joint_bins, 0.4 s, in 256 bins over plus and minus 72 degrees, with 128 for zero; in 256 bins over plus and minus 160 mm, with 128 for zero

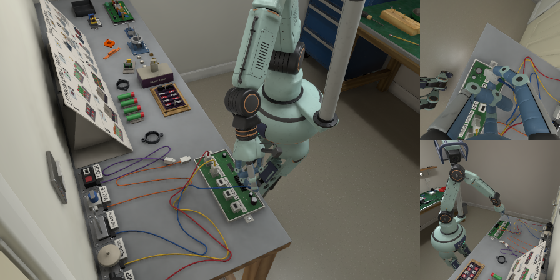R joints -39 15 117 34 29 11, 314 375 121, 0 45 -89, 100 -2 -1, 27, tips 0 29 102, 20 4 150, -11 11 148. Torso joints 261. Base. Camera 696 819 901, -32 -61 -73, -90 43 3

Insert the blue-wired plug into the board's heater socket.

120 123 144 147 88 109 20 128 128 128 128 128 128 128 128 128 128 128 128 128
